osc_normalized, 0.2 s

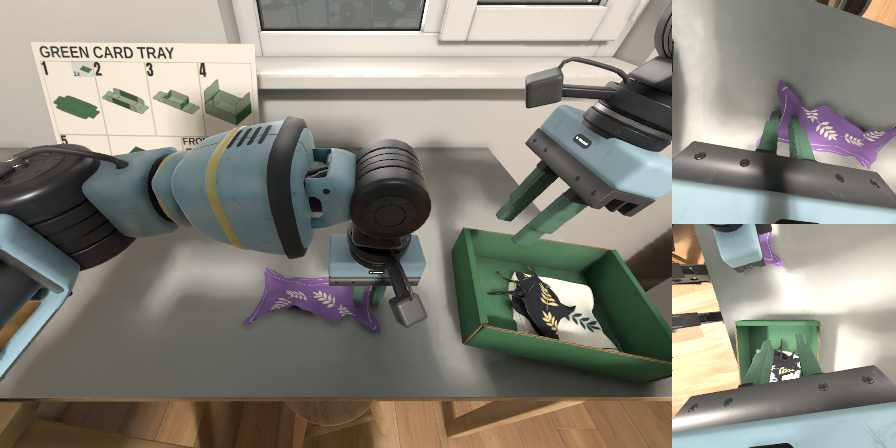R 460 -223 925, 0 25 -97, 100 0 1, 32. L 431 -46 793, 0 1 -100, 0 100 1, 15. Base. Head 0 46. Camera 242 0 1148, 70 0 -72, 0 -100 0

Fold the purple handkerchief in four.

[0.000, 0.000, 0.000, 0.000, 0.000, 0.000, 0.42, -0.006, 0.000, 0.000, 0.002, -0.007, 0.001, 0.79, 0.000, 0.000, 0.000, 0.000, 0.000]
